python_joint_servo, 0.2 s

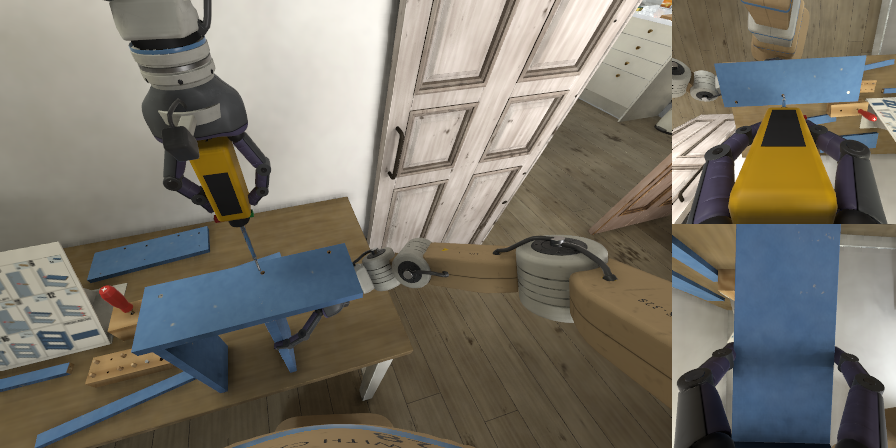R joints 59 10 -103 66 -14 33 -44, 329 109 226, -22 91 -34, -97 -23 0, 102, tips 0 -60 146, 0 59 147. L joints 141 9 -116 95 -67 50 98, 359 125 522, -2 -1 -100, -22 98 -1, 35, tips 0 26 145, 0 -25 146. Torso joints 699. Base. Camera 95 -2 766, 66 -2 -75, -4 -100 0
right.servo_j([1.021, 0.168, -1.792, 1.145, -0.240, 0.576, -0.763])
right.gripper.move(0.102)
right.move_thumb(0.000, -0.060, 0.146)
right.move_index(0.000, 0.059, 0.147)
left.servo_j([2.465, 0.151, -2.029, 1.662, -1.176, 0.869, 1.704])
left.gripper.move(0.035)
left.move_thumb(0.000, 0.026, 0.145)
left.move_index(0.000, -0.025, 0.146)
torso.move(0.699)
base.move(0.000, 0.000, 0.000)

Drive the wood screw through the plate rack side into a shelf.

right.servo_j([1.021, 0.169, -1.792, 1.146, -0.240, 0.575, -0.764])
right.gripper.move(0.087)
right.move_thumb(0.000, -0.016, 0.142)
right.move_index(0.000, -0.008, 0.130)
left.servo_j([2.460, 0.147, -2.024, 1.663, -1.174, 0.864, 1.711])
left.gripper.move(0.020)
left.move_thumb(0.000, -0.011, 0.126)
left.move_index(0.000, 0.026, 0.112)
